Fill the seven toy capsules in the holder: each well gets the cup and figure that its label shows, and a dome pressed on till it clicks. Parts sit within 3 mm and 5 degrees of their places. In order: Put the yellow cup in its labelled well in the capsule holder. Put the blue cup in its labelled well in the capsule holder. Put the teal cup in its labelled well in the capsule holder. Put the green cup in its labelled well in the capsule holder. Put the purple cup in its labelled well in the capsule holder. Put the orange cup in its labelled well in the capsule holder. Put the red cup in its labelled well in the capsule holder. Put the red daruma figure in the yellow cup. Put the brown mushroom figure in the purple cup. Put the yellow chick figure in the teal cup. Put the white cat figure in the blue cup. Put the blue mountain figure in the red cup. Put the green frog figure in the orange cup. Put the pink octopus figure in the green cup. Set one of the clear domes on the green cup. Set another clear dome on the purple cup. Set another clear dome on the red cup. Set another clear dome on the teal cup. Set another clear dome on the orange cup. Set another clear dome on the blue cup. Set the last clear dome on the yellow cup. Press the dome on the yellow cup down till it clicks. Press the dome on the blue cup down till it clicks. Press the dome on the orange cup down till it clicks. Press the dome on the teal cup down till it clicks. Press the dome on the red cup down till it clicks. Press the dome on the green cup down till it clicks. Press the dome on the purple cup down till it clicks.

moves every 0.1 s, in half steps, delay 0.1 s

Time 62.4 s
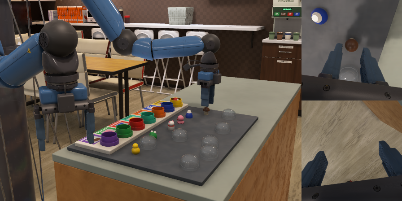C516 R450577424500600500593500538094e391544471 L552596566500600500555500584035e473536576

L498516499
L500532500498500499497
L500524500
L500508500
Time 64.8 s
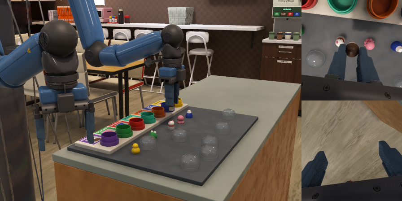C516 R450577424500600500593500538094e391544471 L513586530501600500555500583023e446547569

L420502426
L420502426
L418500425499500502500
L418500425
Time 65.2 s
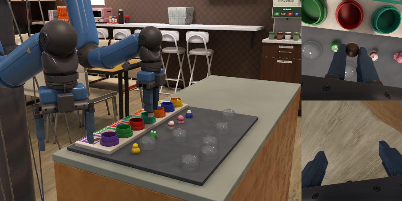C516 R450577424500600500593500538094e391544471 L495586514501600500555500583023e439548568

L420500426
L420504424
L421508427
L432514439
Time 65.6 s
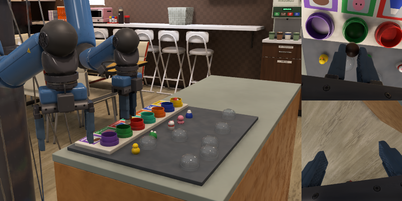C516 R450577424500600500593500538094e391544471 L477586498500600500555500583023e436548563

L448516453
L474512472
L492504491
L500500500
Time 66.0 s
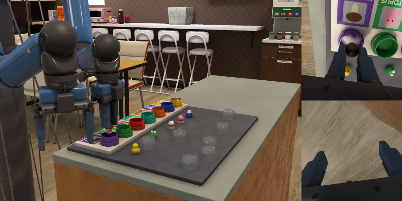C516 R450577424500600500593500538094e391544471 L466589487500600500555500583023e435547559

hold
L500502500
L500512500
L500522500
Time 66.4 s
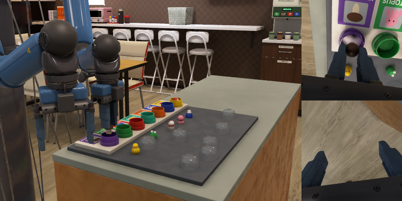C516 R450577424500600500593500538094e391544471 L466589487500600500555500583023e435547559

L500524500
L500520500
L499514502
L499506502500500500505
